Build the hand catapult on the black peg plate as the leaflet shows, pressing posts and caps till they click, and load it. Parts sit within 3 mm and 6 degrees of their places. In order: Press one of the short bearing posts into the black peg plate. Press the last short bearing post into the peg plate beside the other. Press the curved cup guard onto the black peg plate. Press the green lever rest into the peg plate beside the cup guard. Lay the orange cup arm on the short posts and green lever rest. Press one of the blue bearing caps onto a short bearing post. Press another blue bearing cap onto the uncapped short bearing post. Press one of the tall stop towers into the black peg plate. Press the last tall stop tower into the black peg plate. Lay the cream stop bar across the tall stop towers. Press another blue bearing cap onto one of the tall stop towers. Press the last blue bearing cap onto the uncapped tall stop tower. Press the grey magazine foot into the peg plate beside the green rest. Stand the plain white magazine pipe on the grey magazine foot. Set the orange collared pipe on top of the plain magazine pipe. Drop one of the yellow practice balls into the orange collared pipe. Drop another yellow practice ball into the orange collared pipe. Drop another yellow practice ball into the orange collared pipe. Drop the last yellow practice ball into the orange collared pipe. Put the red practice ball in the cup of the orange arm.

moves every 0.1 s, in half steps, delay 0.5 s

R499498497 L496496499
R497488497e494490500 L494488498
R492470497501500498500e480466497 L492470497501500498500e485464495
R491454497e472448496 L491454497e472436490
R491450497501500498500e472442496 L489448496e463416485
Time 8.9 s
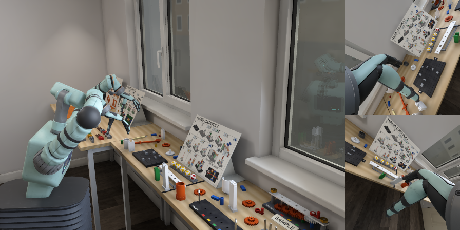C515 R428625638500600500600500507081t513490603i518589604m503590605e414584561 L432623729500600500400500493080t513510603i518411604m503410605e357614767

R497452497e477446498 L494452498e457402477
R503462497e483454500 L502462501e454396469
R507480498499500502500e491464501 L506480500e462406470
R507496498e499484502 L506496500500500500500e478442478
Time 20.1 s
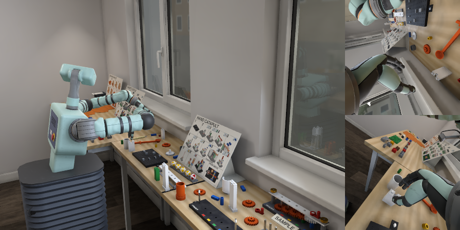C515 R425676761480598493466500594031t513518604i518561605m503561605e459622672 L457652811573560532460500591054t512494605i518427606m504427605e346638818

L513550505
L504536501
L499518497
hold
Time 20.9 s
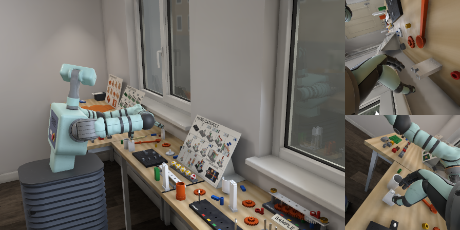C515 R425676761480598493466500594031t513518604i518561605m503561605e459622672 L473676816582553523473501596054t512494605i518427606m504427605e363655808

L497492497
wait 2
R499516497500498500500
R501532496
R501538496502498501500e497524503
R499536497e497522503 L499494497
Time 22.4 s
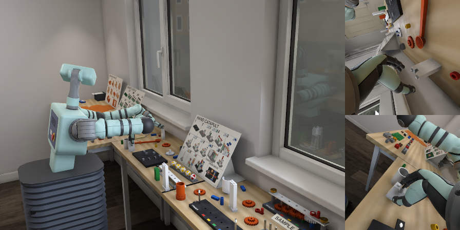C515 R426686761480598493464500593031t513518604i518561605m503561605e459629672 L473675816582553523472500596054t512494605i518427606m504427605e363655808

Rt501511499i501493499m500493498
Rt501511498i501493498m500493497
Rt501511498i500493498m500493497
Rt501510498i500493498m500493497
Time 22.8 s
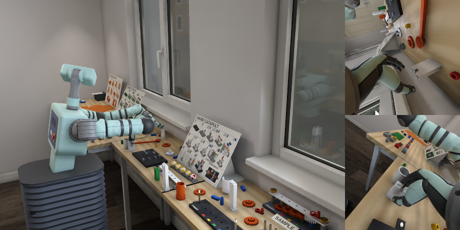C515 R426687760480598493464500593030t513518604i518561605m504561605e459629672 L473675816582553523472500596054t512494605i518427606m504427605e363655808

Rt501511497i499493498m500493497
Rt500512497
Rt499512496m500494497
Ri500494498
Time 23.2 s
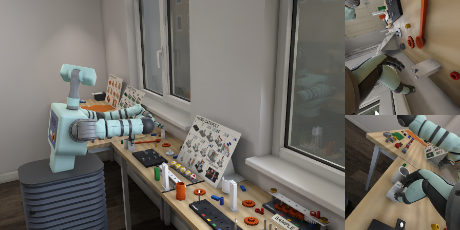C515 R426687760480598493464500593013t514528603i519554604m503554603e459629672 L473675816582553523472500596054t512494605i518427606m504427605e363655808

hold
hold
R503472492501506498500
R508450484500512500500
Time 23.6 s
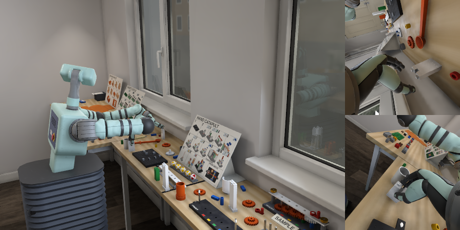C515 R426687760480598493464500593011t514528604i518553604m503552602e459629672 L473675816582553523472500596054t512494605i518427606m504427605e363655808

R515452469500522500500
R525464458498532499500
R528474455497536501500
R526480454499536502500
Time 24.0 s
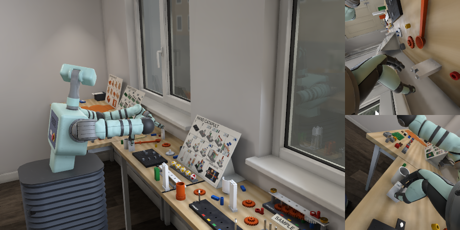C515 R426684760481598493466500594011t513528604i519553604m503552602e459627671 L473676816582553523473501596054t512494605i518427606m504427605e363655808

R526484454500536500500
R528486455498536499500
R529488453497536501500
R527490452497536501500
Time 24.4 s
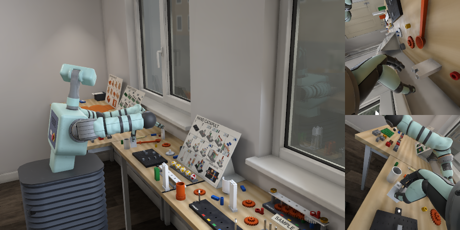C515 R431677752479598497488501599011t513528604i519553604m503552602e463616662 L473675816582553523473500596054t512494605i518427606m504427605e363655808

R526492454498536499500
R526492454500536500500
R526492454499538502500
R526494454497538501500
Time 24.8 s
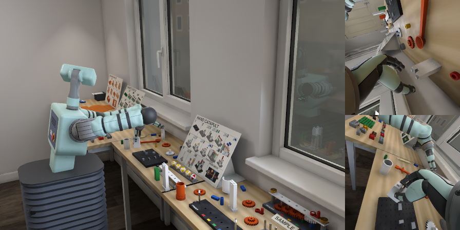C515 R438674743479598503516501599011t513528604i519553604m503552602e464609651 L473675816582553523473501596054t512494605i518427606m504427605e363655808

R526496454497536501500
R526498454497536501500
R526500454498536499500
R528500455500536500500
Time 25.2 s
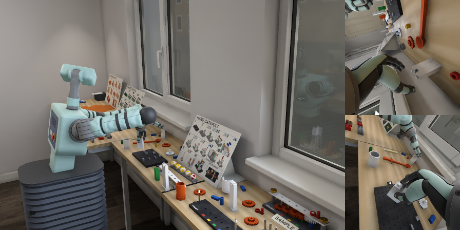C515 R445673733480598508544501590011t513528604i519552604m503552602e464606640 L473675816582553523473500596054t512494605i518427606m504427605e363655808

R526502456499536502500
R525508458497534501500
R519516469498524499500
R508522482500516500500
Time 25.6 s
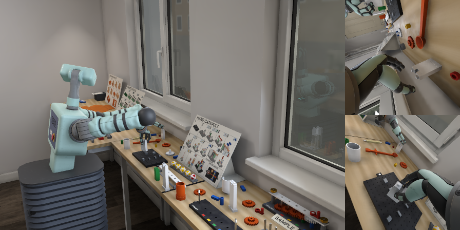C515 R451673723482598513567503574011t513528604i519552604m503552602e463606632 L473675816582553523473500596054t512494605i518427606m504427605e363655808

R503518491e502510507
R499510496
R498504499
hold
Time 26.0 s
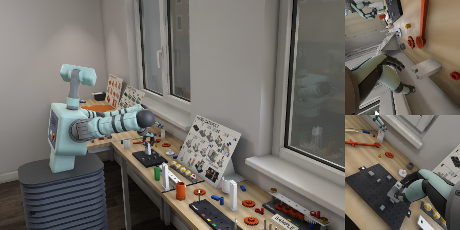C515 R457675715485597516583504556011t513528604i519552604m503552602e463607626 L473675816582553523473500596054t512494605i518427606m504427605e363655808

hold
hold
R498502499499504504500
R498506499498506506500
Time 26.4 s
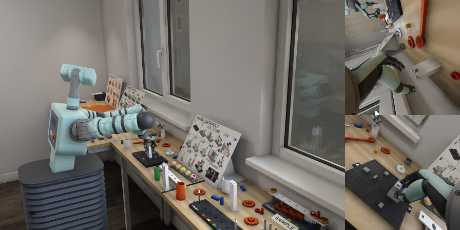C515 R458679714485597517585504553011t513528604i519552604m503552602e463608626 L473675816582553523472500596054t512494605i518427606m504427605e363655808

R498504499499504504500
R496502499
R499500497
hold
R501498498
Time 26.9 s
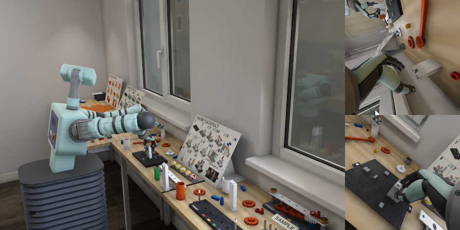C515 R458679714484597517586506551011t513528604i519552604m503552602e463608627 L473675816582553523472500596054t512494605i518427606m504427605e363655808

R499500502
R497502501
R497504497
hold
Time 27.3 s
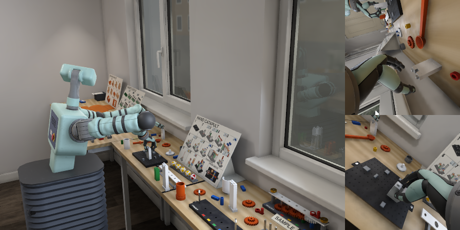C515 R458680714483597516586507550011t513528604i519552604m503552602e463609627 L473675816582553523472500596054t512494605i518427606m504427605e363655808

R499498497
hold
hold
R498502499t500509497i498498500m501502502
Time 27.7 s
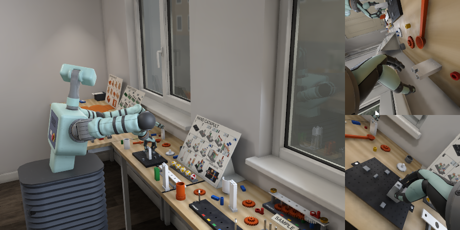C515 R458681714483597516586507550011t513528604i519552604m503552602e464610628 L473675816582553523472500596054t512494605i518427606m504427605e363655808

R498506499t502520492i498491497m501499501
R499508497t503529486i498484494m501495499
R499510497m500492497
R499514497i499482493m500491497
R499518497t503526487
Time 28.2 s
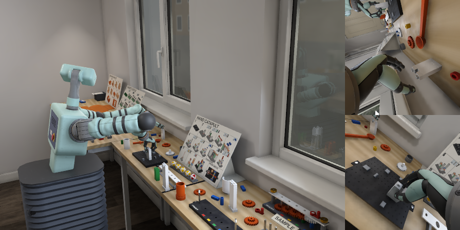C515 R458682714483597516586507550011t513528604i519552604m503552602e464610628 L473675816582553523472500596054t512494605i518427606m504427605e363655808

R501518498
R501514498499500502500t503527486i500483494m500493498
R501506498
R501496498
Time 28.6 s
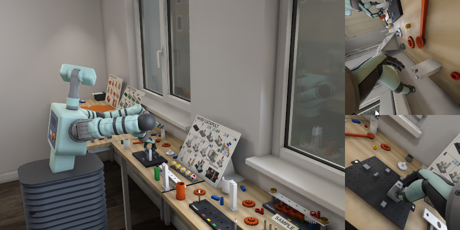C515 R457683714483597517586506550010t514531603i518553604m504554603e464611628 L473675816582553523472500596054t512494605i518427606m504427605e363655808

R499496497 L501496498
hold
hold
hold
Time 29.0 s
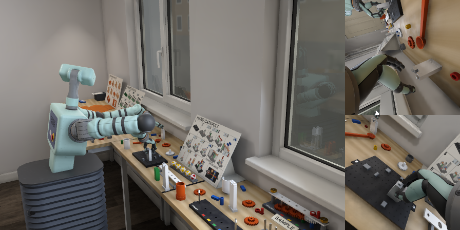C515 R457683714483597517586506551010t514530603i517553604m503553603e464611628 L473675816582553523472500596054t512494605i518427606m504427605e363655808

Rt502521490i500487495m501495498 L501506496502496501500
R500496500t501508498i500495499m500498500 L506516496502494501500
Rt500499500i500501500m500501500 L504524495500496500500
Rt500499500 L501530498
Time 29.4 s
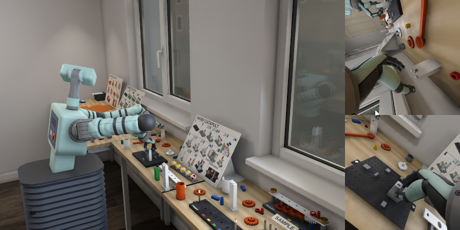C515 R457683714483597517586507550010t514530604i517553604m503553604e464611628 L473675816582553523472500596054t512494605i518427606m504427605e363655808

Rt500499499i500502500m500502500 L498534499
Rt500499499i500503500m500503500 L498532499
Rt500498499i500504500m500504500 L499524497
Rt500498500i500502500m500502500 L497516497
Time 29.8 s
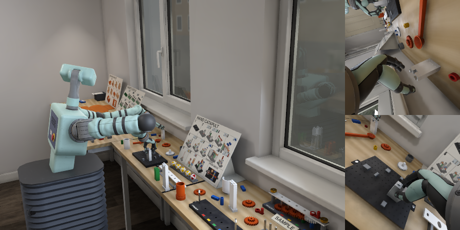C515 R457683714483597517586507550012t514529604i518553605m503553604e464611628 L474678816581553526470500595054t512494605i518427606m504427605e363657807

Ri500499500m500499500 L497506497
Rm500499500
Rt500496500i500500501m500500501
Rt500496501i500502501m500502501
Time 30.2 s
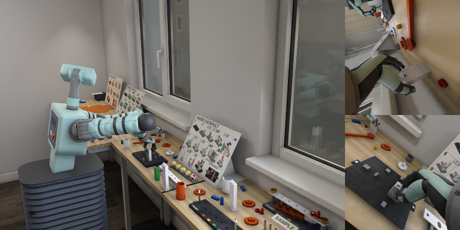C515 R458683714483597517586507550017t513526604i517556605m503556604e464611628 L474686816581553526470500595054t512494605i518427606m504427605e364661805

Lt501494500i500505500m500506500
Lt501489500i501506500m499504501
Lt501488500i502508500m499507499
Lt501488500i502508500m500507499
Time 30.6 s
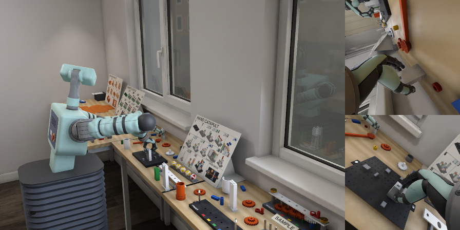C515 R458683714483597517586507550019t513524604i517556605m503556604e464611628 L474688816581553526470500595054t512494605i518427606m504427605e364661805

Lt501488499i501508499m500507498
Lt500489499i501507499m500507498
Lt499488499i501507499m500507498
Li500507499
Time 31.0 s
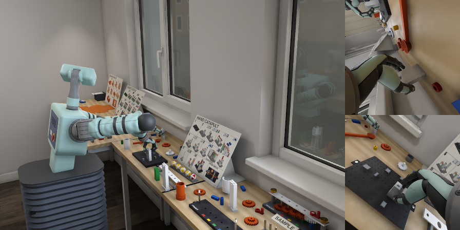C515 R458683714483597517586507550025t513520605i517558606m503558605e464611628 L474688816581553526470500595043t513488605i518432606m503431606e364661805

Lt498488499i500507499
hold
hold
hold
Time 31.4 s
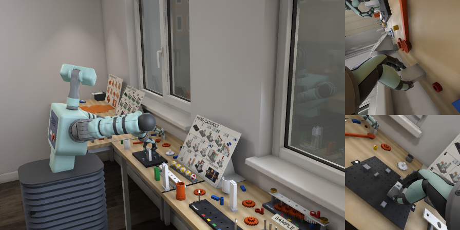C515 R458683714483597517586507550025t513520605i517558606m503558605e464611628 L474688816581553526470500595036t513484605i520436606m503435604e364661805

R501492498 L498468495e501482509
R500484500 L498440487e496470518
R498456499 L495434458500498500500
R499430496 L495440428500496500500
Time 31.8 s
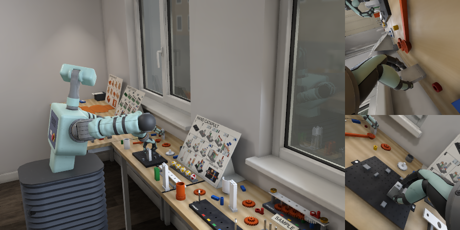C515 R458683714483597517586507550025t513520605i517558606m503558605e464611628 L474688816581553526470500595035t511484606i521436605m503436604e364661805

R507414486500496500500 L493454411501496498500
R516408472499492497500e473444457 L494470403500496500500e497496501
R526414454496488494500 L495484409500496500500e506492500
R538426439494484494500 L495494422500496500500
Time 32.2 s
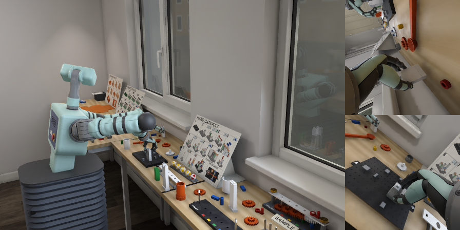C515 R458680714482597516586507550025t513520605i517558606m503558605e463608627 L474680814580553526469500595035t511484606i521437605m503436604e361656808

R546440429494482494500 L497508442
R548450423494480494500 L499514461498500499500
R551458420493480491500 L496510482
R552462418493478489500
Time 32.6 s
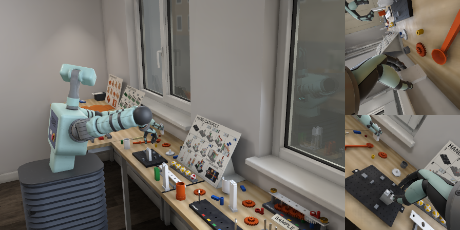C515 R461662710484597515584506554025t513520605i517558606m503558605e457596616 L473672794579553530465499594035t511484606i521437605m503436604e360653810

R550468416493478489500
R550472416493478489500 L498496499
R549478420493478489500
R547486425494480492500
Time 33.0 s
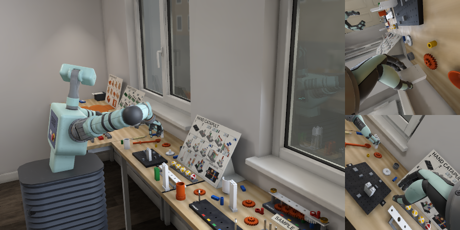C515 R471649694487599509576504565025t513520605i517558606m503558605e447595599 L473674783579553531464500593035t511484606i521437605m503436604e360656809

R539494437496484492500
R530500451496486492500
R517512468496492494500
R507520486497496497500
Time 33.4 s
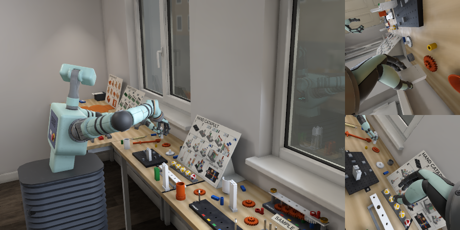C515 R483643675494600503564501577025t513520605i517558606m503558605e438598588 L472674783579553531464500593035t511484606i521437605m503436604e360656809

R502512494
hold
hold
hold
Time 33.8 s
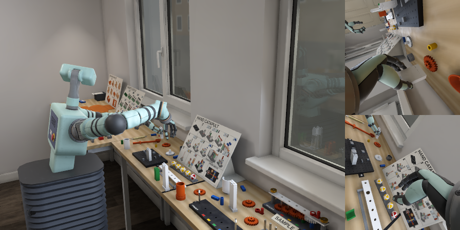C515 R492643662499600501554500584025t513520605i517558606m503558605e434599584 L473674783579553531464500593035t511484606i521437605m503436604e360656809

hold
hold
R497496503 L497498501
hold
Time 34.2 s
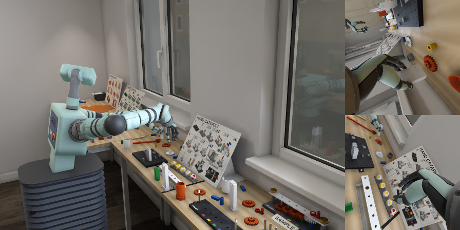C515 R493646661500600500553500585025t513520605i517558606m503558605e434599584 L473674783579553531464500593035t511484606i521437605m503436604e360656809

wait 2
B500505500
B501516499
L494498504 B503527499
B503531499
